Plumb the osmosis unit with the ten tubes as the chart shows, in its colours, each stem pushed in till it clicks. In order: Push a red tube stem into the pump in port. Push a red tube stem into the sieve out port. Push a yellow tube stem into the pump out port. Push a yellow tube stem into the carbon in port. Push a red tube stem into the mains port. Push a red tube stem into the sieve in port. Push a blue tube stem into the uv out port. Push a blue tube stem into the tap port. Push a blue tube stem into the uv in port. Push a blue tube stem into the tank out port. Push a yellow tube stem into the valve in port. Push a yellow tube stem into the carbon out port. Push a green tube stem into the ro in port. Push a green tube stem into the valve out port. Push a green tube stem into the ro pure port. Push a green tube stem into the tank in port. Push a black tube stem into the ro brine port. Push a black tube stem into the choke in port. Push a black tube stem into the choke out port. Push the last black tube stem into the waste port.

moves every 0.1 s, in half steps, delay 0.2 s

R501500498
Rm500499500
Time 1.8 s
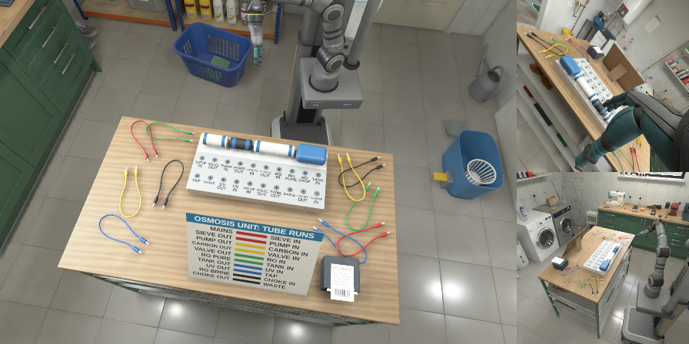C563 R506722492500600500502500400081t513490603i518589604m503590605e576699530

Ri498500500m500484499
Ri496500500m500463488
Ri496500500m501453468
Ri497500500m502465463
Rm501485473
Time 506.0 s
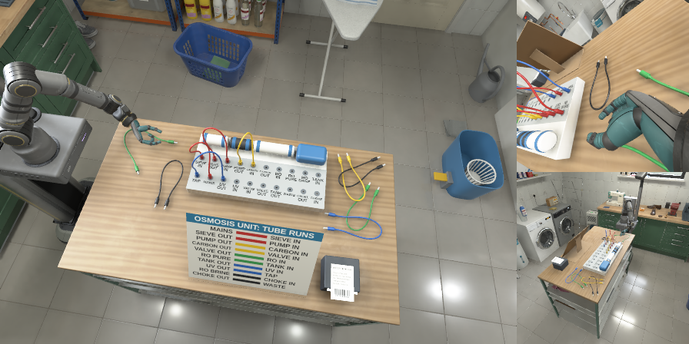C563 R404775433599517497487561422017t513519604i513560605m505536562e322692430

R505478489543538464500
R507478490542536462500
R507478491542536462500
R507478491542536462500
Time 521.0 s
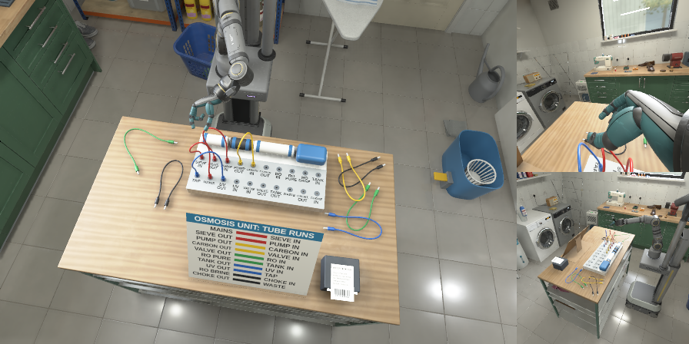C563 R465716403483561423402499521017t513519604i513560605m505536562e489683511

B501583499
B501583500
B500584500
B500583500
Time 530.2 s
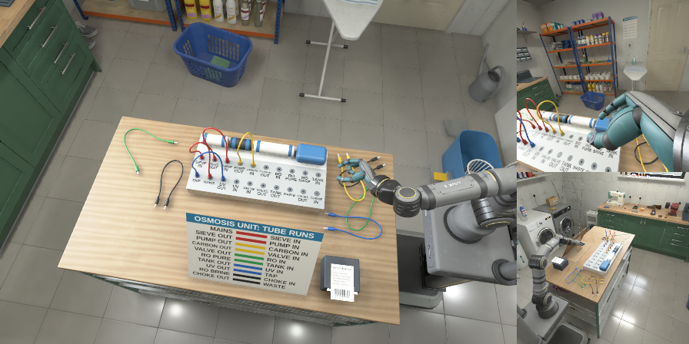C563 R567716361423561519523499597017t513519604i513560605m505536562e676683340

hold
hold
hold
hold
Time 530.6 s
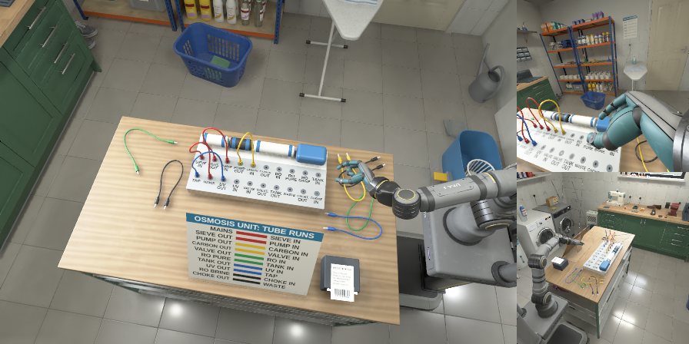C563 R567716361423561518523499597017t513519604i513560605m505536562e675683339

hold
R501502502505494491500
R502506501511488482500
R504510499519480468500
R505514497525476461500
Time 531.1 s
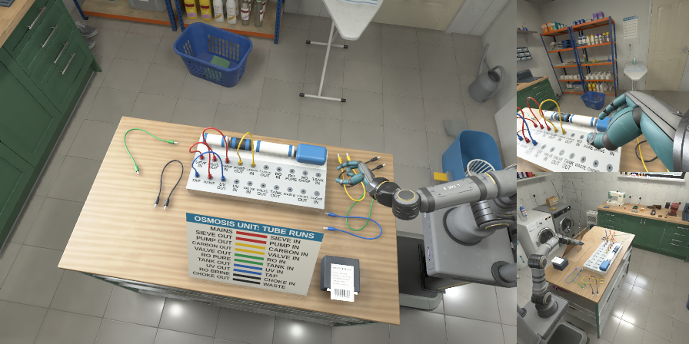C563 R567716361424563518521497598017t513519604i513560605m505536562e675683339

R505518497530472454500
R505520497533470451500
R507520498533470451500
R507518498531470450500
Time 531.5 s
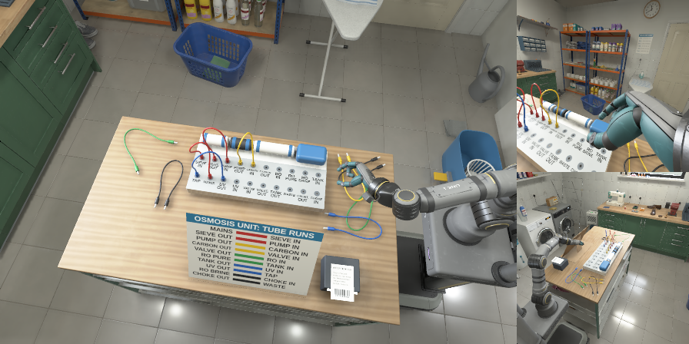C563 R568720360438576519504479598017t513519604i513560605m505536562e675683339

R507518498531470450500
R505520497531470450500
R505520495531468450500
R505522495531468450500
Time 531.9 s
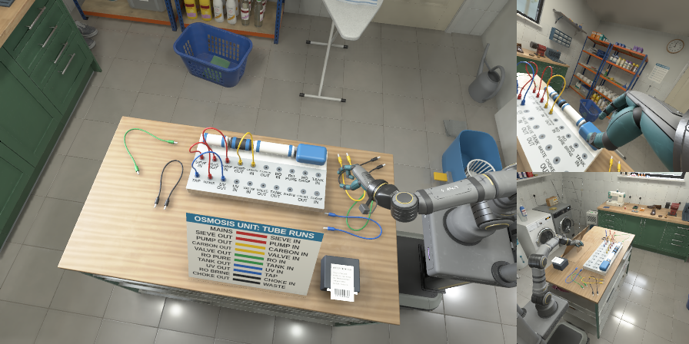C563 R570723360459588525477463590017t513519604i513560605m505536562e674683339

R505520495531468449500
R505522495531470449500
R505522495531470450500
R505524495531470450500
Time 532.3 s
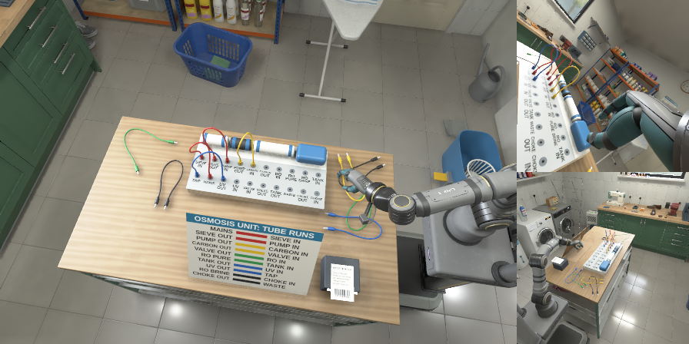C563 R572727359481591537448459575017t513519604i513560605m505536562e672684339

R505524495531470450500
R506522493531470450500
R508522494531470450500
R508524494529470450500
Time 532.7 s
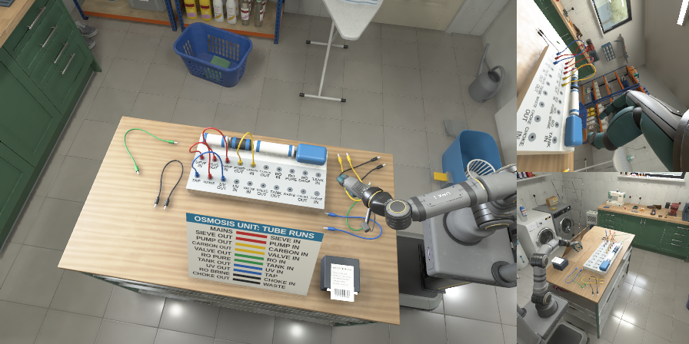C563 R574731358500585553424466556017t513519604i513560605m505536562e670685339

R507526496529470450500
R507526496529468450500
R508526494531468450500
R510526494531468450500
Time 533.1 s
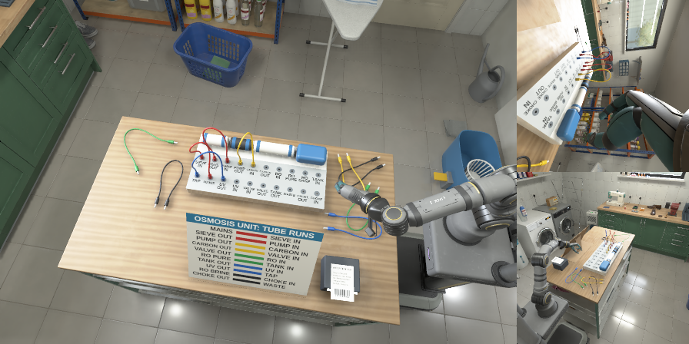C563 R575735358513572568408483535017t513519604i513560605m505536562e668686338

R510526494531470450500
R511526497531470449500
R510526494529470448500
R512526495529470448500
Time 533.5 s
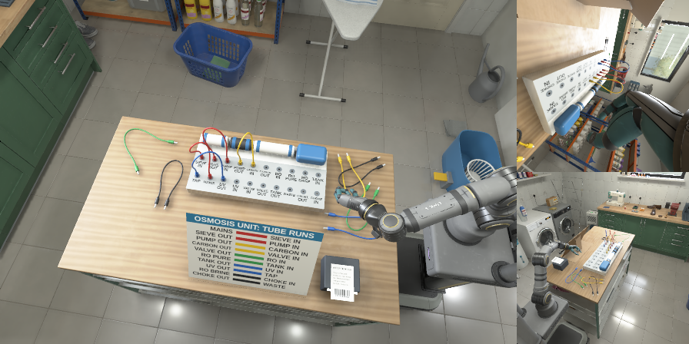C563 R577739357517552583401508515017t513519604i513560605m505536562e667687337

R512526495529470450500
R513524498531470450500
R513526498531468450500
R513526498529470450500
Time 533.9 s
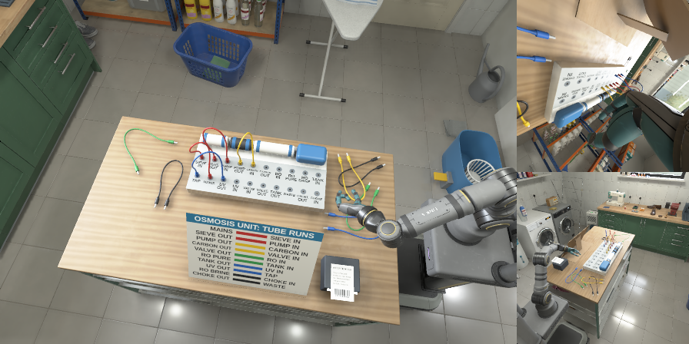C563 R579743356513531594407537501017t513519604i513560605m505536562e665688337

R513526498529470450500
R513526498529470450500
R513526498531468450500
R515524498531468450500
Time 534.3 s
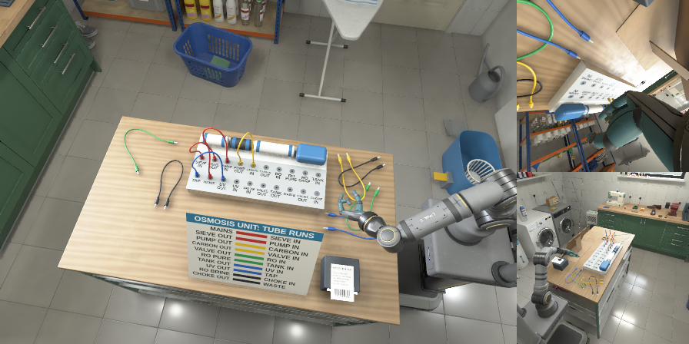C563 R581747356501510599423564494017t513519604i513560605m505536562e664688336

R515524498531470450500
R515524498529470450500
R515524500529470450500
R515522500529468450500
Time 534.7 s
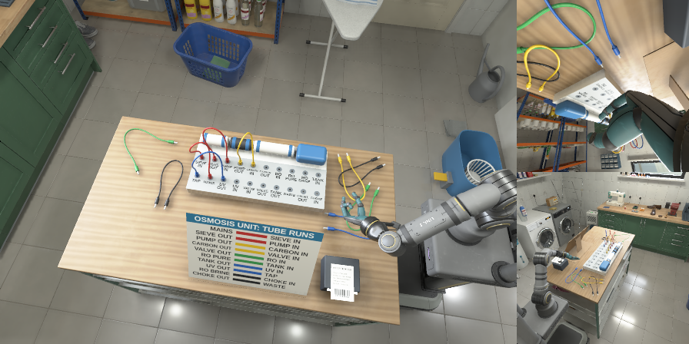C563 R583751355482494598447585496017t513519604i513560605m505536562e664689336

R515522500531470450500
R515522500531470450500
R515522500531470450500
R516522502529468450500
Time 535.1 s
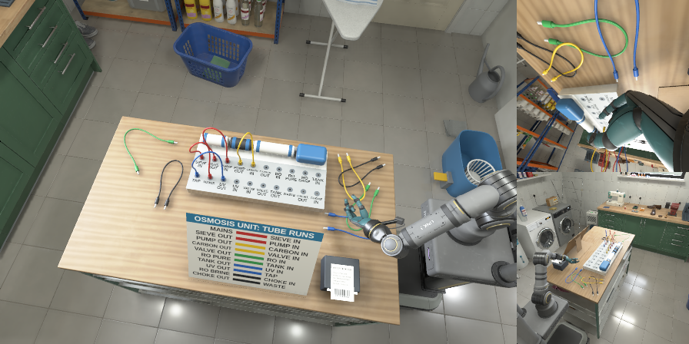C563 R585755355461485591476597505017t513519604i513560605m505536562e664689336

R516522501529468450500
R516520502529468450500
R514520502531470450500
R514518502531470450500e502498509
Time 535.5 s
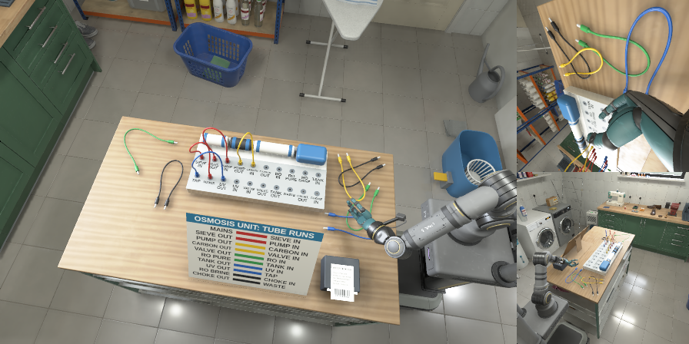C563 R587759354439485578503598521017t513519604i513560605m505536562e665688336

R514520502531470450500
R514518502529468450500
R512518501529468450500
R512518501531468450500
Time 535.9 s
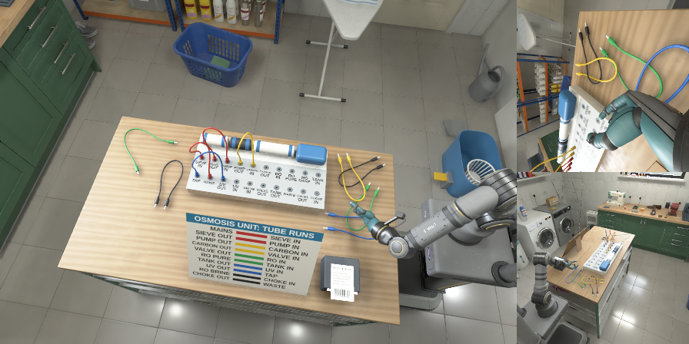C563 R589762354422493562526587542017t513519604i513560605m505536562e665688337

R512518503531468450500
R510518503530468452500
R508518502528468452500
R508518502531468450500
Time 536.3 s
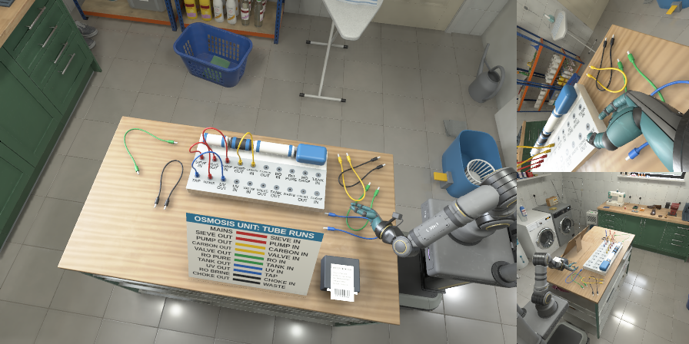C563 R591766353411509546539567563017t513519604i513560605m505536562e666687337

R506518502531468450500
R506518502531468450500
R503518503531468450500
R501518502528470454500
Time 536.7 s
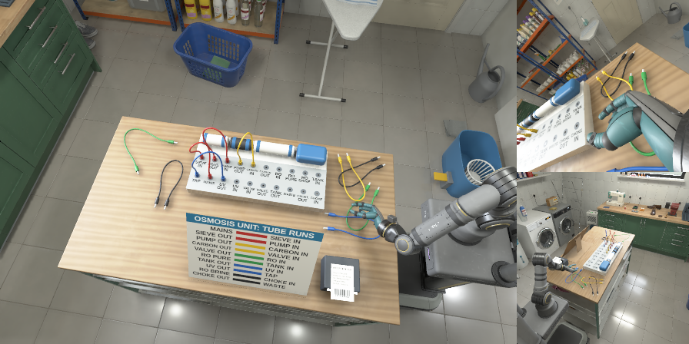C563 R592770353409529531541541581017t513519604i513560605m505536562e667687337

R501512502519480468500
R499506502509490484500
hold
R499500502
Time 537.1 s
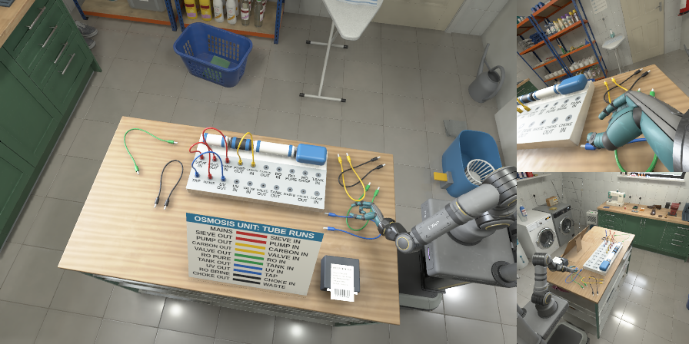C563 R593773353415547523534518592017t513519604i513560605m505536562e667687338

hold
R499502502501498498500
R497506503511488484500
R493514504519480470500
R488528505522478467500
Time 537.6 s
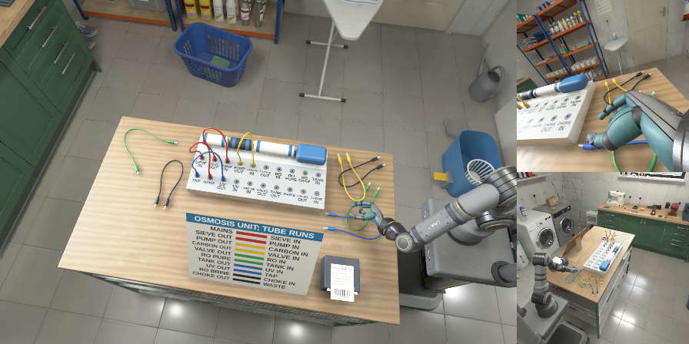C563 R593774353415548522534517593017t513519604i513560605m505536562e667687338

R486540504516482473500
R486546504
R486542504
R491528504
